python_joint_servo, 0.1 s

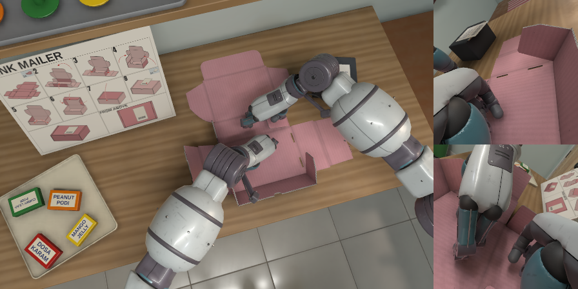R joints 103 18 -62 50 98 -76 -63, 918 -26 29, 0 4 -100, 5 100 4, 35, tips 22 20 140, 23 97 142, 9 54 93. L joints 101 35 -74 88 82 -57 -15, 815 26 10, 1 -1 -100, -46 89 -1, 35, tips 21 -20 139, 23 -96 141, 8 -54 93. Torso joints 383. Camera 619 225 1007, 26 -10 -96, -29 -96 2
right.servo_j([1.802, 0.309, -1.084, 0.881, 1.704, -1.332, -1.093])
right.gripper.move(0.035)
right.move_thumb(0.022, 0.020, 0.140)
right.move_index(0.023, 0.097, 0.142)
right.move_middle(0.009, 0.054, 0.093)
left.servo_j([1.761, 0.609, -1.288, 1.535, 1.436, -0.994, -0.265])
left.gripper.move(0.035)
left.move_thumb(0.021, -0.020, 0.139)
left.move_index(0.023, -0.096, 0.141)
left.move_middle(0.008, -0.054, 0.093)
torso.move(0.383)

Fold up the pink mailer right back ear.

right.servo_j([1.835, 0.321, -1.083, 0.837, 1.690, -1.390, -1.119])
right.gripper.move(0.028)
right.move_thumb(0.024, 0.026, 0.134)
right.move_index(0.025, 0.091, 0.135)
left.servo_j([1.758, 0.595, -1.303, 1.515, 1.426, -1.002, -0.262])
left.gripper.move(0.041)
left.move_thumb(0.023, -0.019, 0.139)
left.move_index(0.021, -0.107, 0.144)
left.move_middle(0.008, -0.055, 0.093)
